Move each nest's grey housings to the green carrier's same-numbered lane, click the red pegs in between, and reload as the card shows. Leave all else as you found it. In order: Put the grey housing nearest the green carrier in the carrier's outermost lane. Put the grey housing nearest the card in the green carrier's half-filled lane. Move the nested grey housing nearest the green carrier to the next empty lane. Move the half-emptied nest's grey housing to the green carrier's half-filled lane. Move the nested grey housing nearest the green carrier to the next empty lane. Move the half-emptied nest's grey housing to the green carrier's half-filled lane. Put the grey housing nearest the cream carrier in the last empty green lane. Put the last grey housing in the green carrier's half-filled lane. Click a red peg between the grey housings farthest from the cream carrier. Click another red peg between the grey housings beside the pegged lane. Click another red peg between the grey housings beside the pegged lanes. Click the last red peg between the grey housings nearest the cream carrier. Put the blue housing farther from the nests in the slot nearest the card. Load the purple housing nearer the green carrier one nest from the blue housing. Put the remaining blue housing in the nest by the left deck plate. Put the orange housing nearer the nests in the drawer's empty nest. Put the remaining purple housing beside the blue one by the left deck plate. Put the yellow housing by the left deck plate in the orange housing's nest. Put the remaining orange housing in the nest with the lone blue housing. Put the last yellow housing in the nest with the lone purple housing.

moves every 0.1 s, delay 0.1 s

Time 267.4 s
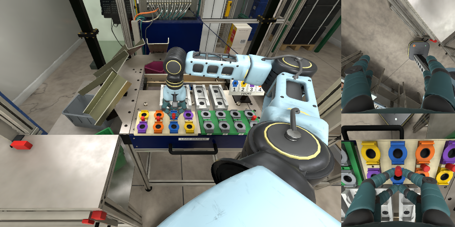C548 R502610353500600500400500500010t519488631i519514631m481506628r481494628e576556332 L365515205500600500575500567112t519566631i519434631m481434631r481566631e422497169 E458548

R523495500
R533498500
R545499500
R555499500
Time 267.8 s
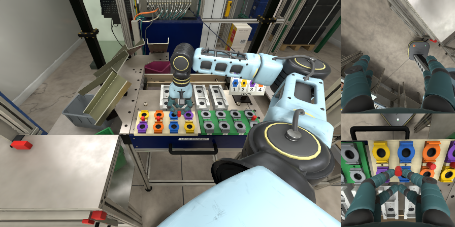C548 R509608353500600500400500500010t519488631i519514631m481506628r481494628e580554329 L365515205500600500575500567112t519566631i519434631m481434631r481566631e422497169 E458548

R563500500e541493459
R568500500e540495454
R570500500
R570499500
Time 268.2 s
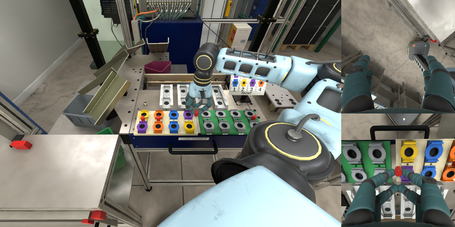C548 R528608354499600500400499500010t519488631i519514631m481506628r481494628e593552317 L365515205500600500575500567112t519566631i519434631m481434631r481566631e421497169 E458548

R570499500
R570499500
R568500500e518496455
R565500500e514500460
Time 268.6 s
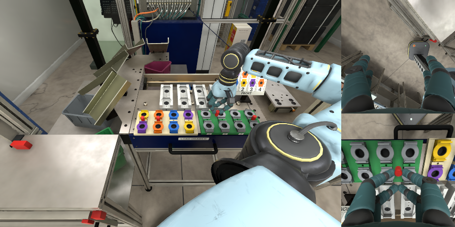C548 R549608354499600500400499500010t519488631i519514631m481506628r481494628e602550301 L365515205500600500575500567112t519566631i519434631m481434631r481566631e421497169 E458548

R557503500e510501467
R547506499
R535511499
R524513500
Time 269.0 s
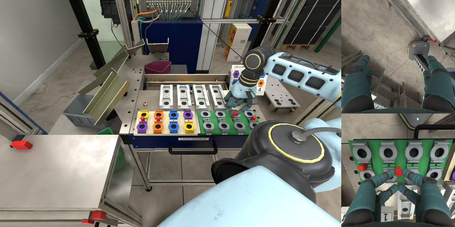C548 R566609354499600500400499500010t519488631i519514631m481506628r481494628e606550289 L365515205500600500575500567112t519566631i519434631m481434631r481566631e421497169 E458548

R514510500
R507506499
hold
hold
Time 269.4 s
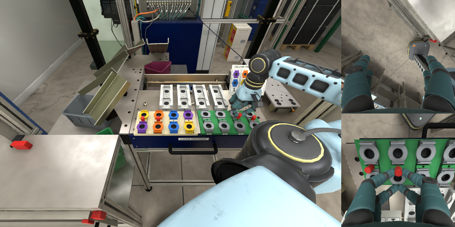C548 R571612354500600500400500500010t519488631i519514631m481506628r481494628e606550287 L365515205500600500575500567112t519566631i519434631m481434631r481566631e421497169 E458548

R501500499
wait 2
R500500500
R501501501
R501502501
R501504500
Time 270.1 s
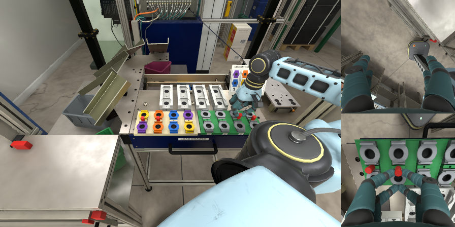C548 R572613354500600500400500500010t519488631i519514631m481506628r481494628e606550287 L365515205500600500575500567112t519566631i519434631m481434631r481566631e421497169 E458548

R500505500
R500505499
R500504499
hold
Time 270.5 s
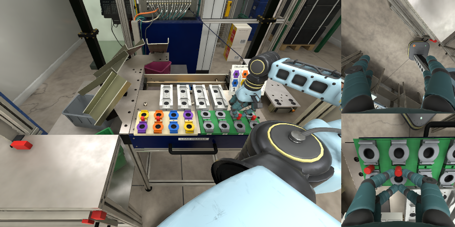C548 R572614355500600500400500500010t519488631i519514631m481506628r481494628e606550287 L365515205500600500575500567112t519566631i519434631m481434631r481566631e421497169 E458548

hold
hold
Rt500509496i500484493m500492496r500508496
R500502500t500515493i500476488m500485491r500515491
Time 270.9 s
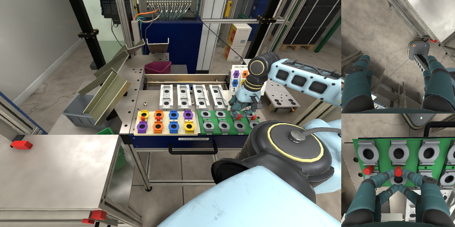C548 R572614355500600500400500500010t519488631i519514631m481506628r481494628e606550287 L365515205500600500575500567112t519566631i519434631m481434631r481566631e421497169 E458548

R500504500i500475487m500483491r500517491
R500505500t500515493
R501506500
R501507500
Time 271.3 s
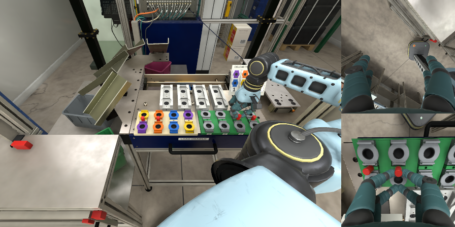C548 R572615355500600500400500500009t519488630i519513630m481505628r481495628e606550287 L365515205500600500575500567112t519566631i519434631m481434631r481566631e421497169 E458548

R501507500
R501508500
R501509500
hold
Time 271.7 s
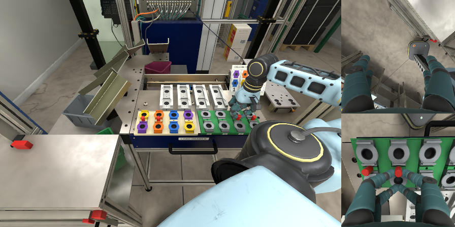C548 R572616355500600500400500500009t519488630i519513630m481505628r481495628e606550288 L365515205500600500575500567112t519566631i519434631m481434631r481566631e422497170 E458548

hold
hold
R500502500t500511495i500481491m500487493r500513493
R500499500t500504499i500493498m500496498r500504498
Rt500499500i500501500m500501500r500499500
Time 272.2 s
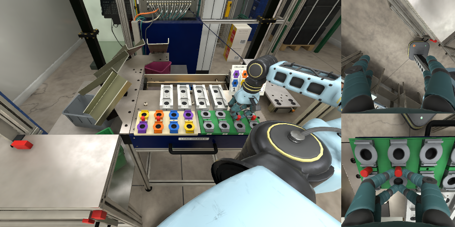C548 R572617355500600500400500500009t519488630i519513630m481505628r481495628e606550288 L365515205500600500575500567112t519566631i519434631m481434631r481566631e422497170 E458548

Rt500497500i500503500m500503500r500497500
Rt500495500i500505500m500505500r500495500
Rt500491500i500508500m500511501r500489501
R500499499t500494500m500512502r500489502
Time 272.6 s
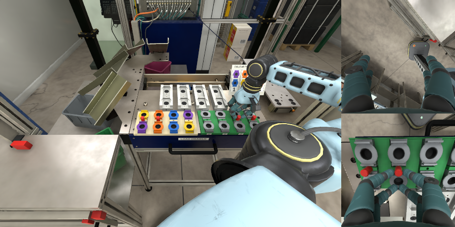C548 R572617355500600500400500500018t519484630i519518631m481510628r481490628e606550287 L365515205500600500575500567112t519566631i519434631m481434631r481566631e421497169 E458548

Rt500496500i500503500r500490502
Rt500499501m500506502
hold
R500496499t500491501i500508501m500511501r500489501
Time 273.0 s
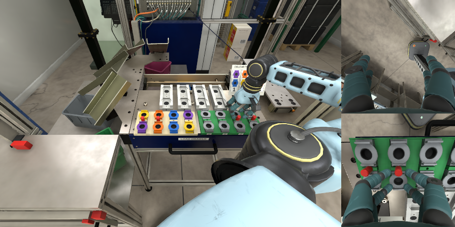C548 R572617355500600500400500500028t519478631i519522631m481520631r481480630e606550287 L365515205500600500575500567112t519566631i519434631m481434631r481566631e421497169 E458548

R500488499i500508500
R500479499t500493500i500507500
R500472499
R498474499
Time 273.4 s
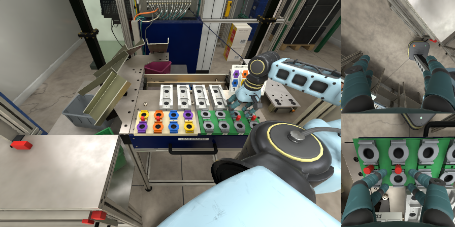C548 R572613355500600500400500500044t519470631i519530631m481530631r481470631e606549287 L365515205500600500575500567112t519566631i519434631m481434631r481566631e421497169 E458548

R492482499
R482491499e498502509
R471496499e497505515
R459499499
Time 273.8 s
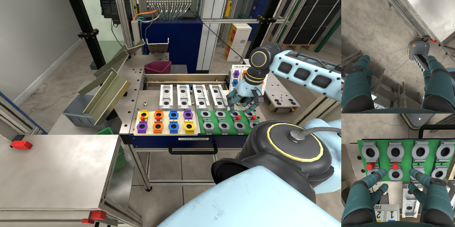C548 R569607355500600500400500500045t519469631i519530631m481530631r481470631e606549287 L365515205500600500575500567112t519566631i519434631m481434631r481566631e421497169 E458548

R447499499
R437500499
R430499498
R426500498
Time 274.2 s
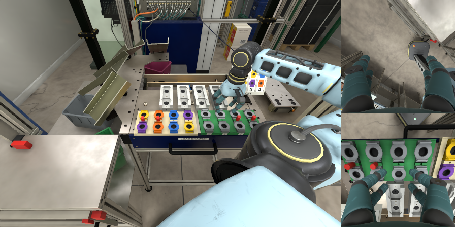C548 R552607355501600500400501500045t519469631i519530631m481530631r481470631e604550296 L365515205500600500575500567112t519566631i519434631m481434631r481566631e421497169 E458548

R425500497
R425500497
R425500497
R425499497
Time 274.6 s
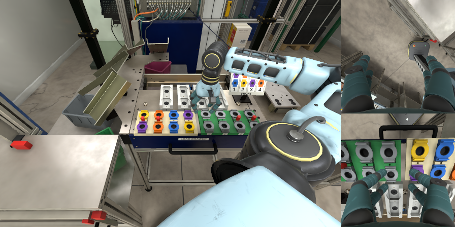C548 R530607354501600500400501500045t519469631i519530631m481530631r481470631e596551312 L365515205500600500575501567112t519566631i519434631m481434631r481566631e421497169 E458548

R425499497
R426499497
R429499497
R435502498e445505533
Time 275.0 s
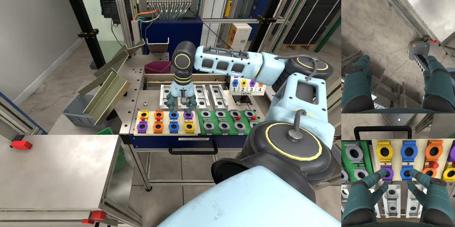C548 R509607354501600500400501500045t519469631i519530631m481530631r481470631e581554328 L365515205500600500575501567112t519566631i519434631m481434631r481566631e422497169 E458548

R445506498
R457510498
R469512499
R480510499
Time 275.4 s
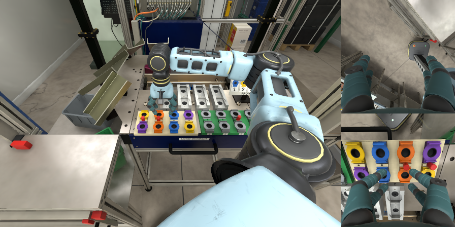C548 R490609353501600500400501500045t519469631i519530631m481530631r481470631e566556337 L365515205500600500575500567112t519566631i519434631m481434631r481566631e422497169 E458548

hold
hold
hold
hold
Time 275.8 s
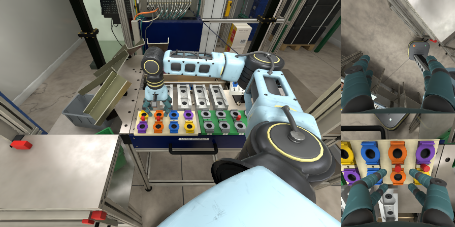C548 R486611353500600500400500500045t519469631i519530631m481530631r481470631e561556339 L365515205500600500575500567112t519566631i519434631m481434631r481566631e422497169 E458548

R501510500t500506500i500494500m500494500r500506500
R501518500t500512500i500488500m500488500r500512500
R501519500t500513500i500488500m500488500r500512500
Rt500513500i500488500m500487500r500512500
Rt500504500i500494500m500494500r500506500
